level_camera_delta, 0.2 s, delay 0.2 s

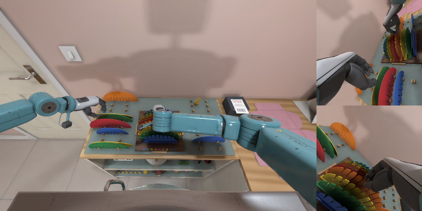R 0 566 348, 2 100 7, -3 -7 100, 0, tips 16 39 124, 22 51 125, 4 51 125. L -283 511 354, 9 99 10, -65 14 -75, 19, tips 15 -29 124, 21 -64 125, 4 -64 126. Base. Head 0 52. Camera 726, 0 79 61, 100 0 0

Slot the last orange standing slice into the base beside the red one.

R496505500500500500500t501509497i499495498m500497499 L500500500t500500500i500500500m500500500 E499500
